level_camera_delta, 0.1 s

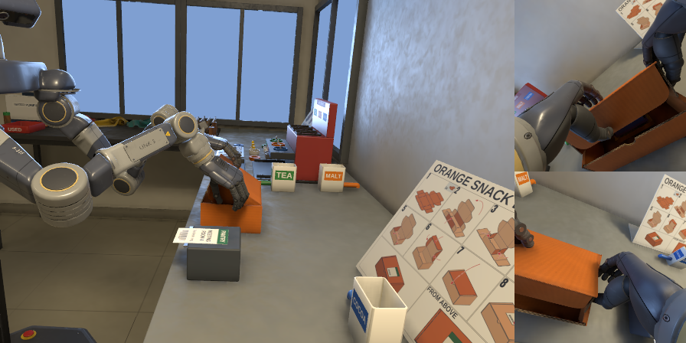R -58 330 940, 2 96 29, 99 2 -13, 32, tips 16 24 124, 21 70 126, 4 71 125, -13 71 121, -28 73 109. L -83 291 1085, 38 93 0, -92 38 5, 59, tips 15 -9 124, 21 -83 126, 4 -83 125, -12 -83 122, -27 -86 109. Base. Camera 1204, 1 25 97, 100 -6 0

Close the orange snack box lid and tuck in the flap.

R500506501500500500498t499502500i500497500m500497500r500497500l500496500 L501503500500500501498t501498500i500499499m500498500r500498500l500500500 B500500500
